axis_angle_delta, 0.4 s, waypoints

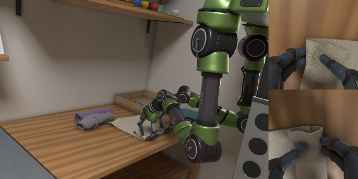R 404 -83 24, 5 0 -100, -100 4 -5, 25, tips 0 -21 145, 12 21 146, -12 22 146. L 400 92 21, 6 0 -100, 100 6 6, 25, tips 0 21 145, 12 -22 146, -12 -21 146. Base. Camera -292 1039 533, 63 -74 -23, -73 -67 13

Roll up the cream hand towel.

right position: -0.1 0.0 -0.2; rotation: 0.06 1.00 0.00 0.2; gripper: 0.0; thumb: 0.0 1.9 -0.7; index: 0.0 -1.4 -0.4; middle: 0.0 -1.5 -0.4
left position: 0.0 0.0 -0.2; rotation: 0.09 1.00 -0.03 0.1; gripper: 0.0; thumb: 0.0 -1.5 -0.5; index: 0.0 1.2 -0.3; middle: 0.0 1.3 -0.4
base: 0.0 0.0 0.0
